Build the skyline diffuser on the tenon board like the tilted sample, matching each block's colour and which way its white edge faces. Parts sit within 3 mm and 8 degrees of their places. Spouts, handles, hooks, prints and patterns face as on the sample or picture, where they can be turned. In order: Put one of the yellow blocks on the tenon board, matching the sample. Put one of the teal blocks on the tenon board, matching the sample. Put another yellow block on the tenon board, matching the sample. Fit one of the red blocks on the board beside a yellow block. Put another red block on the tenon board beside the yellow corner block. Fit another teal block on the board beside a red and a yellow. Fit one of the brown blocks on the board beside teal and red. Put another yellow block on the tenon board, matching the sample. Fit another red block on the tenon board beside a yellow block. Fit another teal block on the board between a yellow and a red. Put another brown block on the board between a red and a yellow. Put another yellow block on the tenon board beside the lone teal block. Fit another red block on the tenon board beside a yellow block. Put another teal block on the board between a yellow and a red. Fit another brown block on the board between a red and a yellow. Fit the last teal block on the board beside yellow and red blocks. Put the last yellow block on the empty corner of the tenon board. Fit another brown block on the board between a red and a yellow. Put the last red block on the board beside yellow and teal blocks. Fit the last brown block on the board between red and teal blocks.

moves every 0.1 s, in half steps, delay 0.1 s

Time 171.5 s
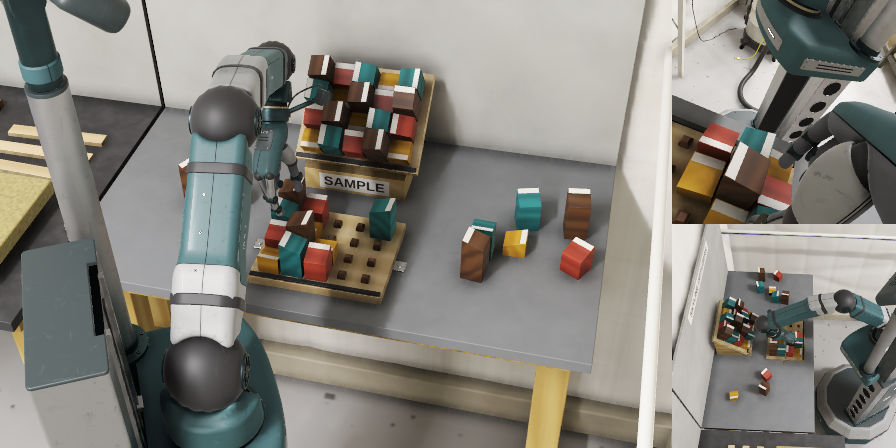C542 R461786592530595497450513415033t515514625i515579626m507544570e448704535

R450518574533556462500t500501500m500500503
R453518573534562468500
R457520571534566472500
R461518570535568478500
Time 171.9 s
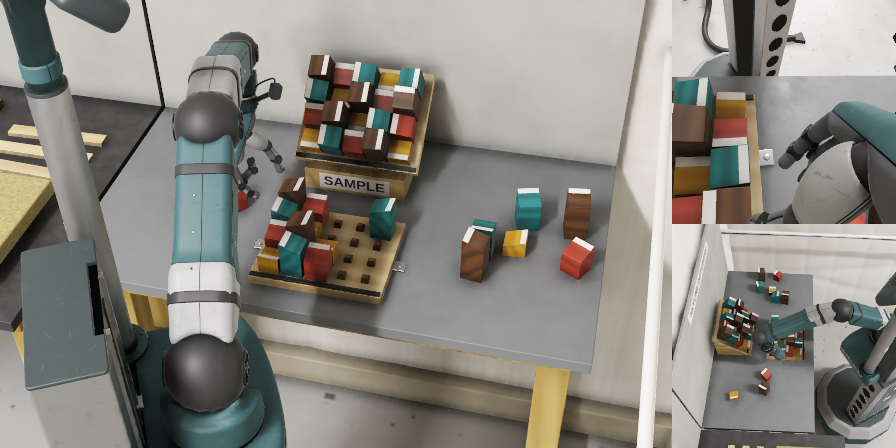C542 R452788606552586500430542442031t515515625i515579626m507544574e441709540

R463516568536568482500
R464516566536570488500
R466514566535572494500
R468514564534572498500
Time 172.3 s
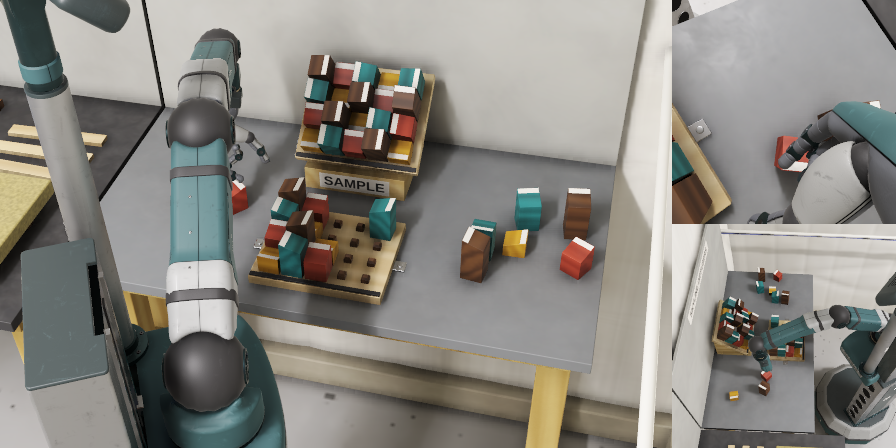C542 R443792621560579489420561500031t515515625i515579626m507544574e438714543

R470512563536574502500
R470512563535574508500
R470512563535572512500
R468512564532570516500
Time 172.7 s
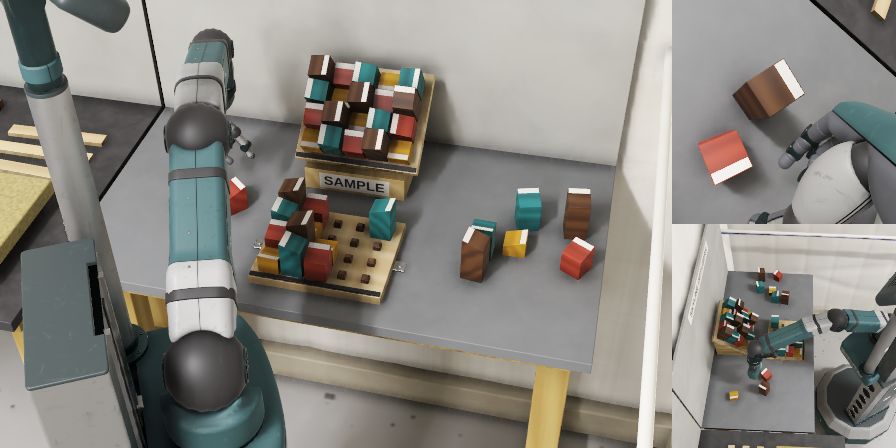C542 R436794634549585479434552554031t515515625i515579626m507544574e436718545

R468512564532570520500
R468512564533570524500
R468514564533568528500
R467514566532564532500
